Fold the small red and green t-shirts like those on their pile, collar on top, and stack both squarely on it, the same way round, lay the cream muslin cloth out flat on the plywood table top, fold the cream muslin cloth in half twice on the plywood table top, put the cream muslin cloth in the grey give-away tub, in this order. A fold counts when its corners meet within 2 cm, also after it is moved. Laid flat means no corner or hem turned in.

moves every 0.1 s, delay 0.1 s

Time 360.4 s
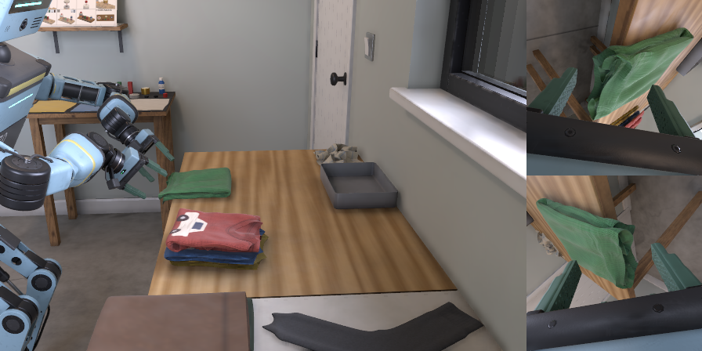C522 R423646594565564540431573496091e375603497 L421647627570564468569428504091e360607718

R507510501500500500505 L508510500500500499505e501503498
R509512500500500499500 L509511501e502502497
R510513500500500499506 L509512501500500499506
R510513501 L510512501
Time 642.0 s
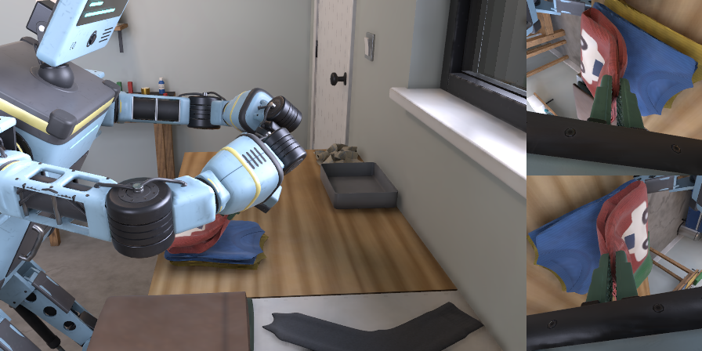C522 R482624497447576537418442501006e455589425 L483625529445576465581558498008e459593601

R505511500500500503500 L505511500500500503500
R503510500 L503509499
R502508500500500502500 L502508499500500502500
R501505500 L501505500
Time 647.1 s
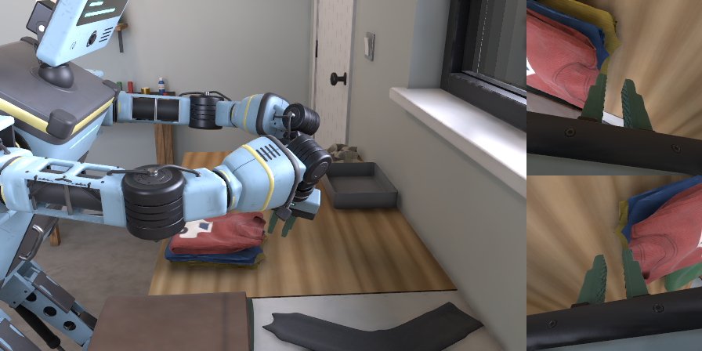C522 R509630496479591537403477502020e458585432 L510631528478591465597523498020e461589594

R503482500500500494500 L503482500500500494500
R502482500499500494500 L501482500500500495500
R501482500500500495500 L501482500500500495500
R501484500500500496500 L501484500500500496500
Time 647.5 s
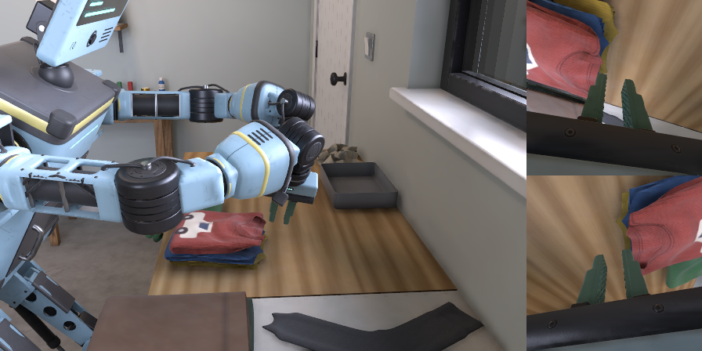C522 R510623496486592536401484502020e457581429 L511624528484592465599516498020e461585596

R501491500 L501491500
hold
hold
R500500500
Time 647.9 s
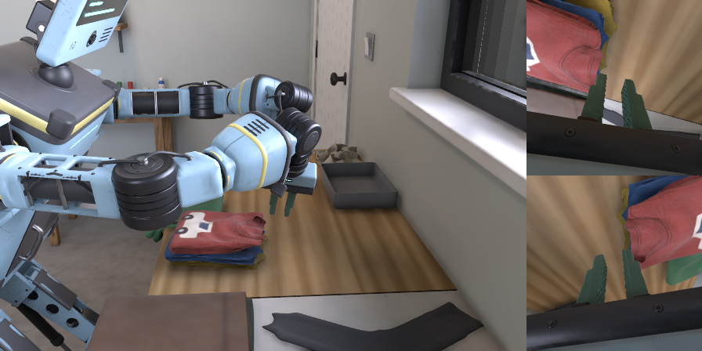C522 R510621496488593536401486502020e457580429 L511622528486592465599514498020e461584597

hold
B495503501
B487508502
B478513502
L497498502 B469518503
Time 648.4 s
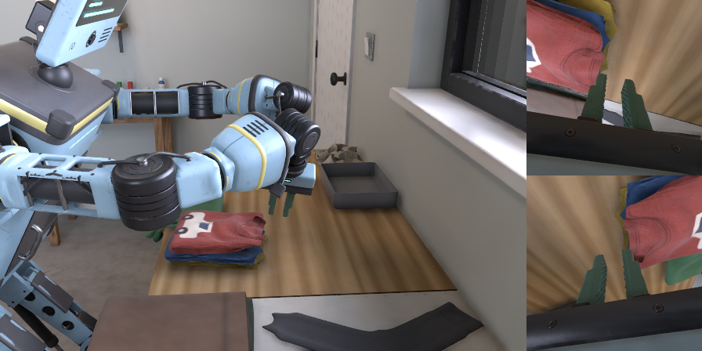C522 R507621499487592536401486502020e453580432 L508623531486592465599515498020e455584600

B461523505
B454527506
B449530506
B445532507
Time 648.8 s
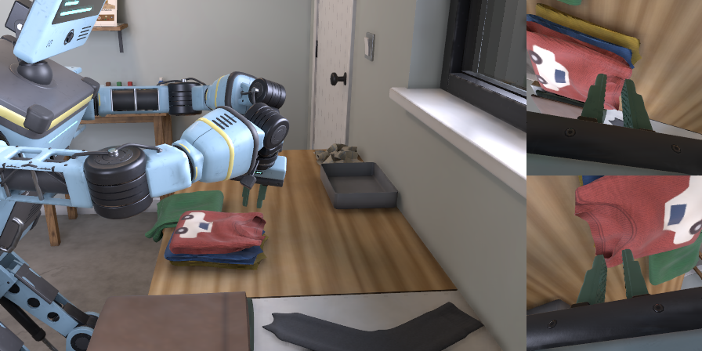C522 R490621511487592536401486500020e435580445 L490622543486592465599515500020e435584613

B443533507
B442534507
B442534507
B444533507
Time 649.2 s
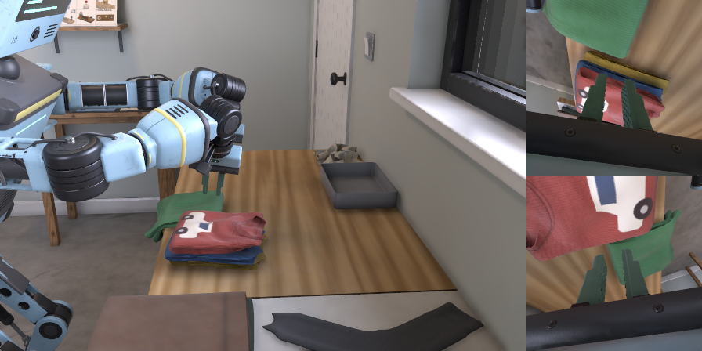C522 R465621529486592535401486498020e412580462 L464622561487592464599514502020e408584630

B447531506
B452528506
B459524505
B466520504
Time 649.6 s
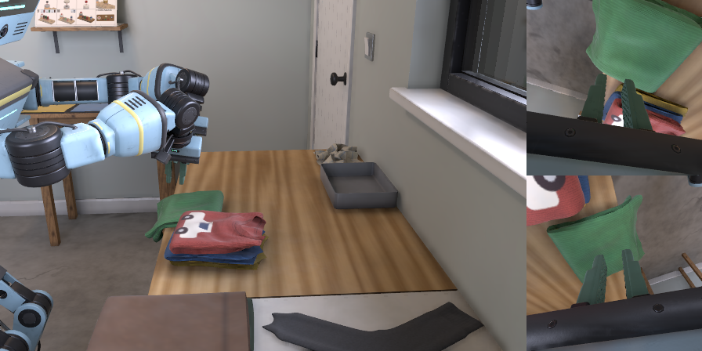C522 R442621545486593535401486496020e392580475 L441622576488592464599514504020e385584643

L502501499500500500500 B474515503
B482510502
B491505501
L501501499
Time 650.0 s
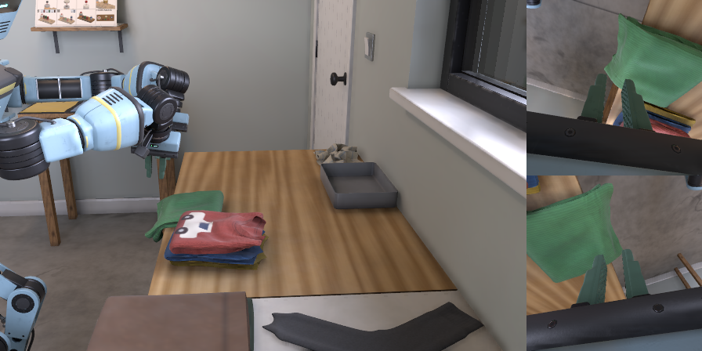C522 R431621551485593535401486495020e383580480 L430622583489592464599514505020e376584648

hold
hold
hold
hold
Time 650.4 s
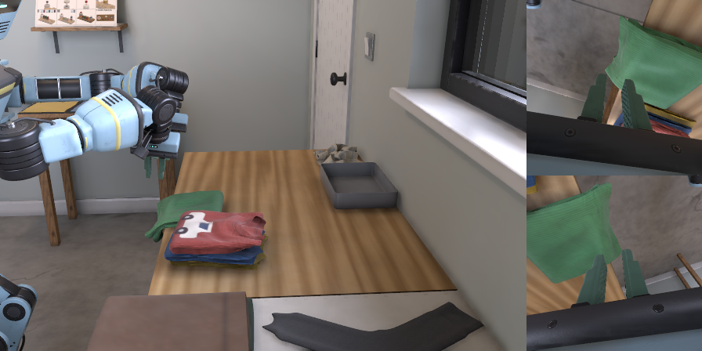C522 R432621551485592535401486496020e384580480 L431622583488592464599514505020e376584648

hold
hold
R497503499500500497500 L496503500500500497503
R492505498500500494504 L492505499500500494505
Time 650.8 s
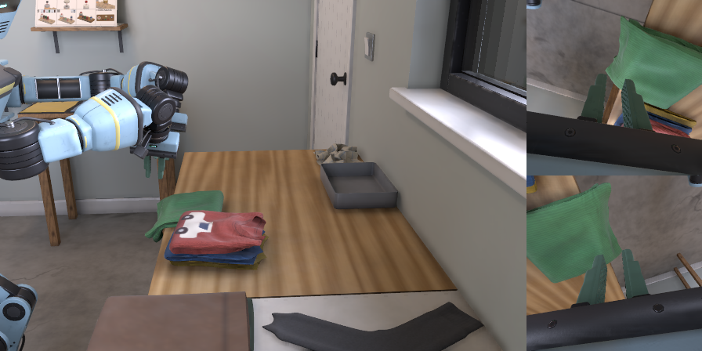C522 R432621551486593535401486495020e383580479 L430622583489592464599514505021e375584650

R490506498501500492500 L489506499501500492500
R490506498501500492504 L488507498501500492500
R490508497501500491500 L489509499501499491500
R490510497500500490503 L489510499500499491506
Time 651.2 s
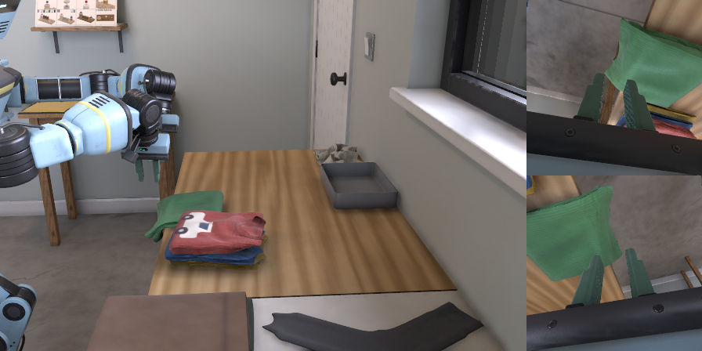C522 R428624550497593536400498495028e380581470 L425625582500594465600502505025e372586658

R489511498500500490500 L489510498500500490500
R490511498501500490503 L489511498501500489503
R491511498501500489500 L490512499501500489500
R492512498501500488504 L492513499501500488504
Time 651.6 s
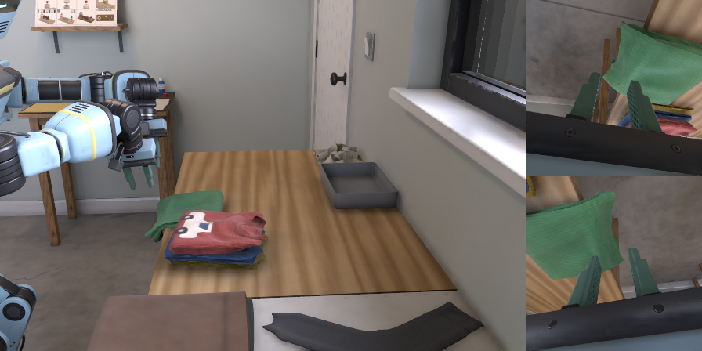C522 R423629549511593536401514495034e377583463 L421629581515593465599486505034e369589664

R494513498501500488500 L494514499501500488500
R496514498501500488504 L496514499500499488504
R499514499501500488500 L499515500500499488500
R501514500501500488506 L501514500501500487506
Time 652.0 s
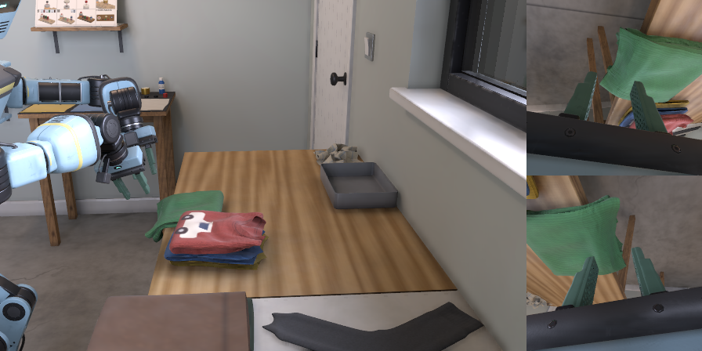C522 R421634549528588537405532496042e374587457 L418635581531588466595468505042e366593669

R502515500501500487500 L502515501501500487500
R503516500500500487505 L503515501501500487505
R503516500500500488500 L503516500501500488500
R504515501501500488506e496511496 L504516501501500488505
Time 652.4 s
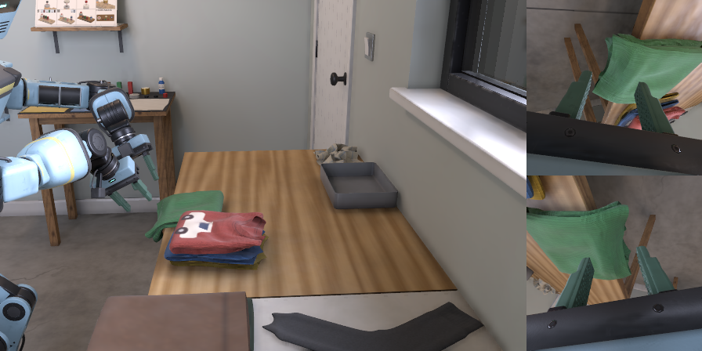C522 R422641549544581538413549495053e372592455 L419642581548581467587451504053e363598671

R503516500501500489500 L504516501501499489500
R504515500501500489504 L504516500500499489505
R503515500501500489500 L504515500500500489500
R504514500501500490504 L505515501501500490504
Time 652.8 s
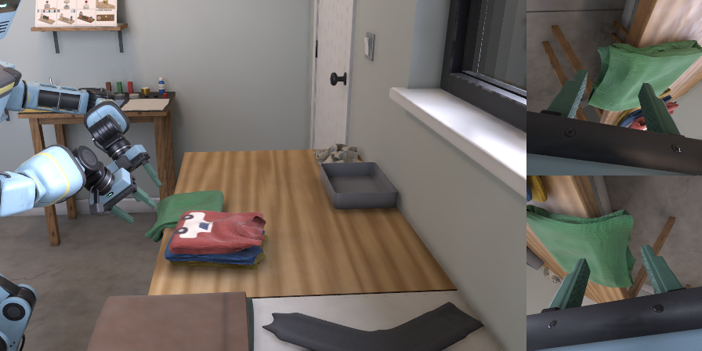C522 R423648549558571539424565496063e370598454 L420649581562571467576435504063e361605672

R504514500501500491500 L505514501501500491500
R505513500500500491503 L505513500500500491503
R505512500500501492500 L504512499500500492500e490525498
R504511501501501493500 L503510500500500494500e485532497
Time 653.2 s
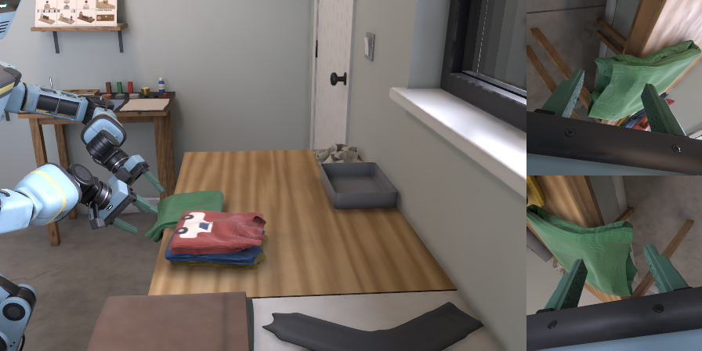C522 R425653549566564539432573496070e368606454 L422654581570564467568427503070e358613671

L502506502e488523498
R501501500500500498500
hold
hold
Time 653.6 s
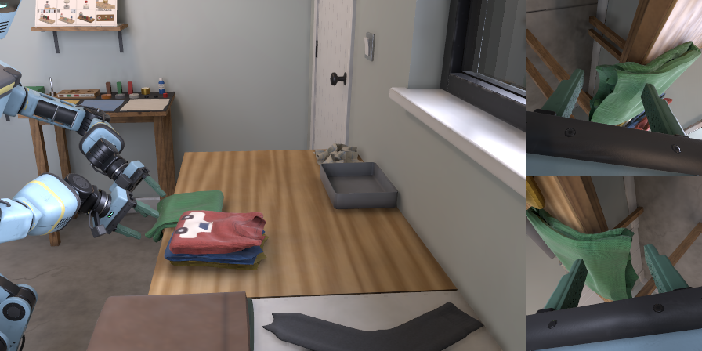C522 R426656549570560539436577497070e367608455 L423656581572561467565424503070e354619671

R501500500500500501507 L502499500500500500507
R502498500500500501514 L504498500500500500514
R504497500 L505497500
R505497500500500500509 L506497500500500500509
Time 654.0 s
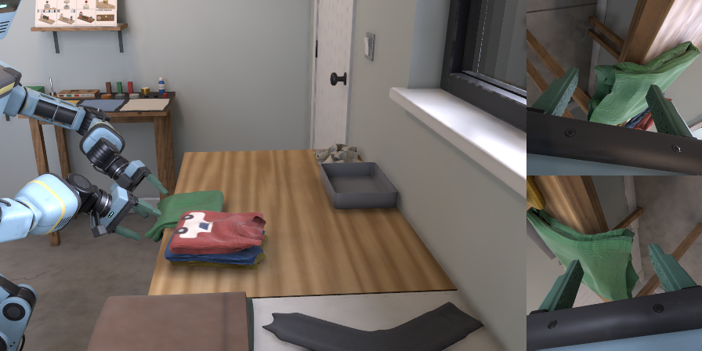C522 R427655549569560539435576497084e368607455 L424656581572561467565424503084e355618670

R505497500 L507498500
R505498501500500501510 L507498500500500501510
R506498501 L507498500
R507498501500499500505 L507498501500500501505
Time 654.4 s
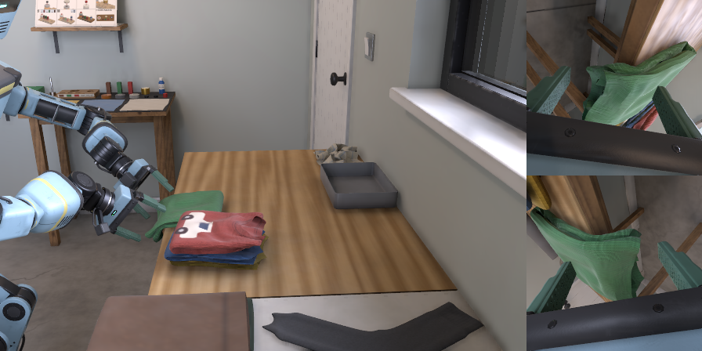C522 R429654549569561539435576497103e369606455 L427655581572561467566425503103e356617670

R507499500 L508499501
R508500500500500501500 L509499500
R510500501e505494505 L511500500
R512500501 L512500500
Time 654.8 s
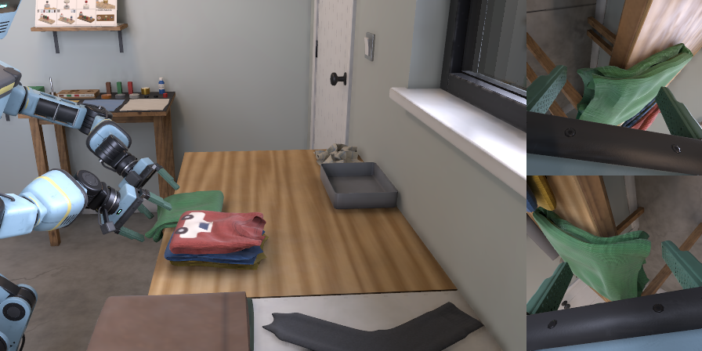C522 R432654549568561540434575497108e370605457 L430654582572562468566425503108e358616668

R511500500 L510501501
R508501500500500500493 L508501501500500500493
R504499500 L504498500
R500497500500500500487 L500496500500500500489
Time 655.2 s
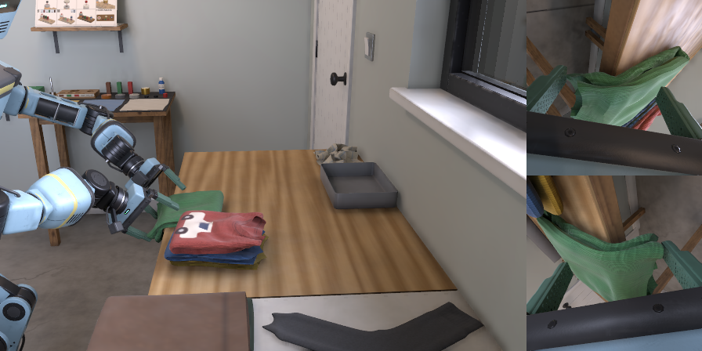C522 R436654549568561540434575497101e371604458 L435655582572562468566425503101e359616667

R498494500 L498494500
R497492500500500500493 L497492500500500500492
R496491500 L496491500
R496492500500500500491 L496492500500500500491
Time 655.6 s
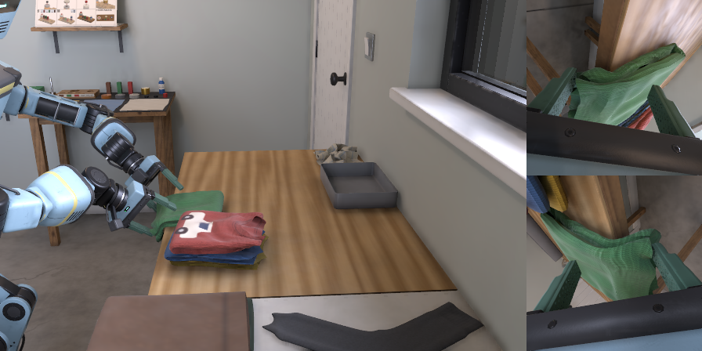C522 R435651549568561540434575497086e371602457 L434652582572562467566425503085e359614668

R497493500 L496494500
R497495499500500500491 L497495500500500500492
R497496499 L497496500
R497496500500500500493 L497496500500500500493
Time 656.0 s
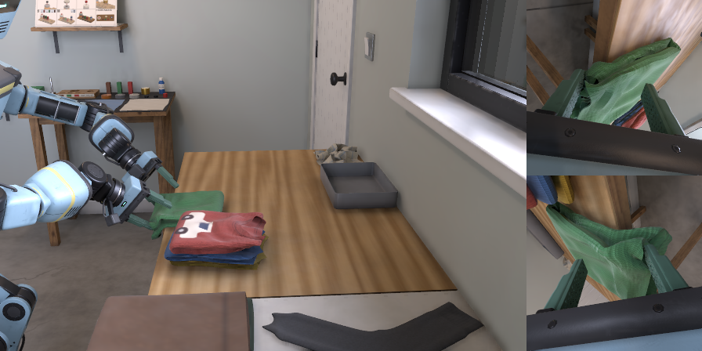C522 R434648549568561540434575497068e371601456 L432649582572562467566425503068e359614669

R497496500 L497497499
R497497500500500500494 L497497499500500500494
R498497500 L498497500
R498498500 L498498500
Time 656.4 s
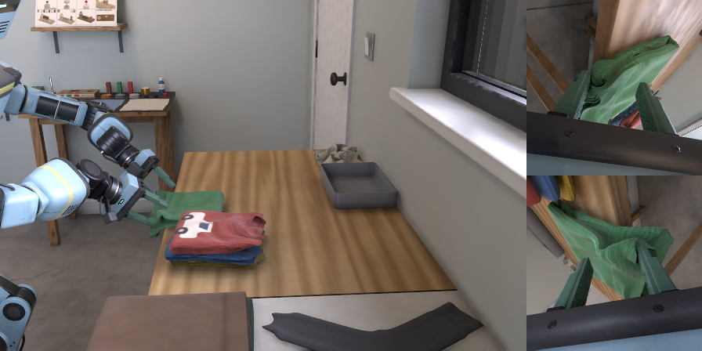C522 R433647549568561540434575497055e370601456 L431648582572562467566425503055e359613669

L499499500
R499500500
hold
hold
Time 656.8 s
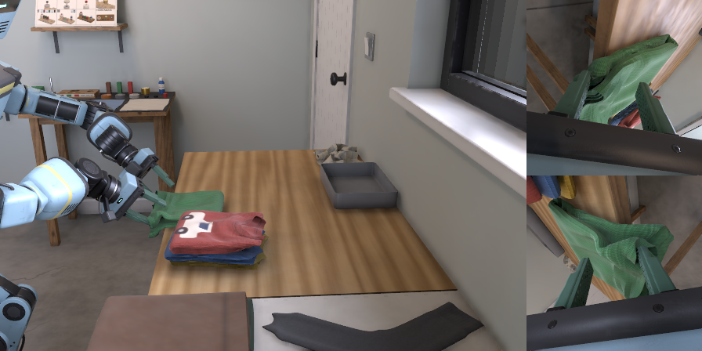C522 R432647549568561540434575497055e370601455 L430647582572562468566425503055e359613669

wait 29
R499499500500500500497 L498500500500500500497
R497499500 L497499500500500500492
R495498500500500500495 L497499500
R494498499500500500491 L497499500500500500488
R494498499 L496499500
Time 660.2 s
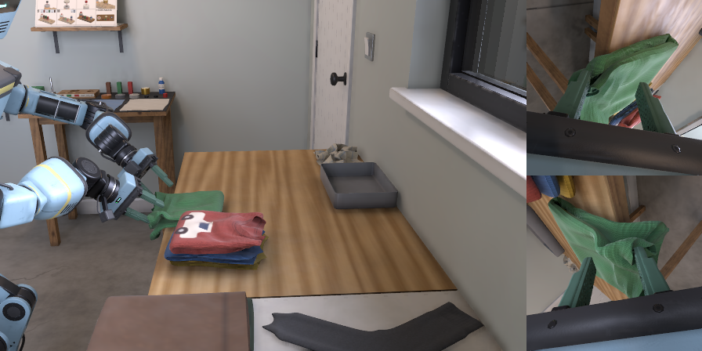C522 R431646549568561540434575497043e370601455 L429647582572562467566425503045e358613670

R495498500 L496499500500500500497e500497502
R495498500 L496499500
R496498500 L497499500
hold
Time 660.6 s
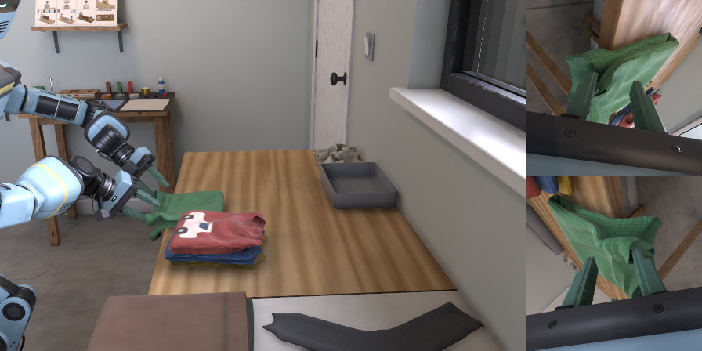C522 R428645549568561540434575497043e370601454 L428646582572562467566425503040e358613670

R499500500500500500497 L500500500
hold
hold
hold
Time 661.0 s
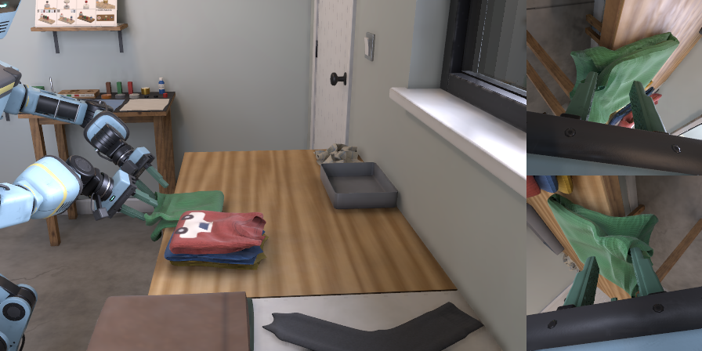C522 R428645549568561540434575497040e369601454 L427646582572562467566425503040e358613670

hold
hold
hold
hold
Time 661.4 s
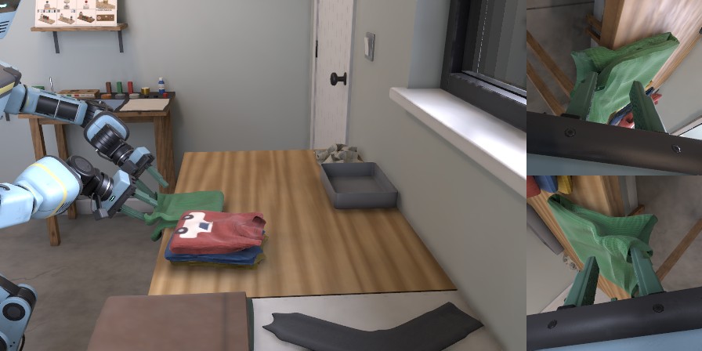C522 R428645549568561540434575497040e369601454 L427646582572562467566425503040e358613670

hold
hold
hold
hold
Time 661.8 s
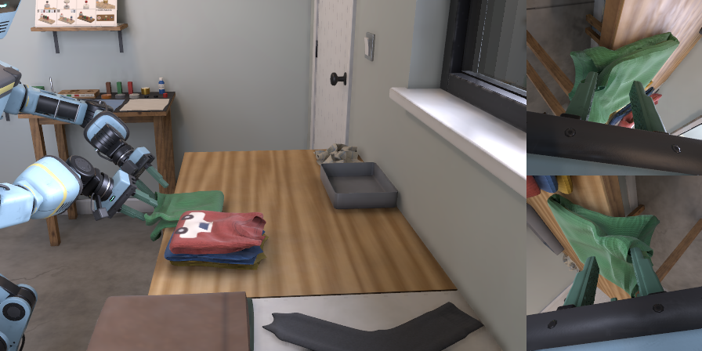C522 R428645549568561540434575497040e369601454 L427646582572562467566425503040e358613670

hold
hold
hold
hold
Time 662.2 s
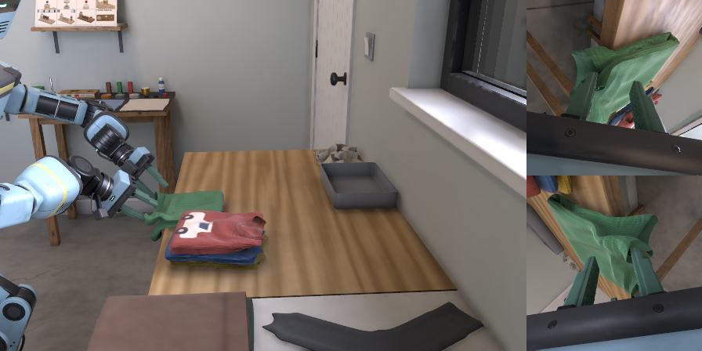C522 R428645549568561540434575497040e369601454 L427646582572562467566425503040e358613670

hold
hold
hold
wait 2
R500501500500500500494 L499501500500500500493
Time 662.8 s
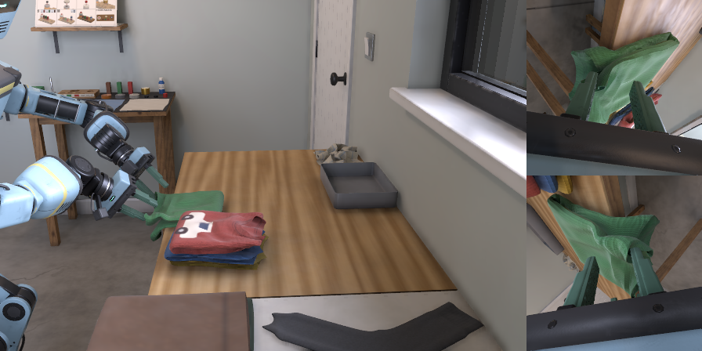C522 R428645549568561540434575497040e369601454 L427646582572562467566425503040e358613670

R499502500500500500487 L499502500500500500487
R499503500 L499503500
R499503500500500500493 L499503500500500500493
R499503500 L498503500
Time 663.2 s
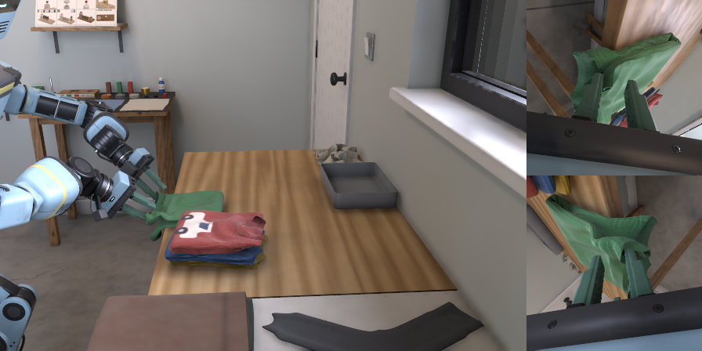C522 R428646549568561540434575497020e369601454 L427647582572562467566425503020e358613670

R498503500500500500494 L498502500500500500493
R498503500e501498500 L499502500
R499503499500500500495 L499503500500500500495
R500502500 L499503500
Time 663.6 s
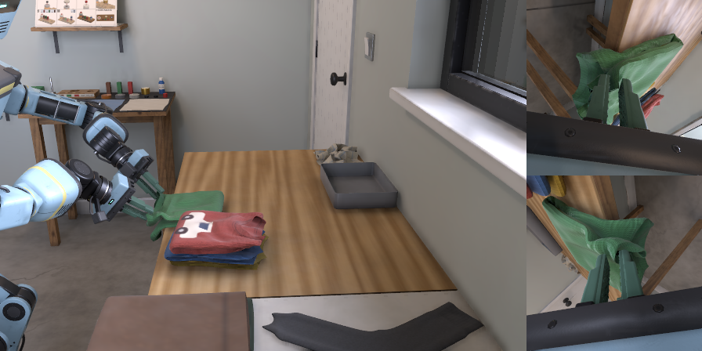C522 R427647549568561540434575497007e369601454 L426648581571562467566425503006e358614671

R499502500500500500495 L498502500500500500495
R498503500 L498502500
L499503500
R499502500
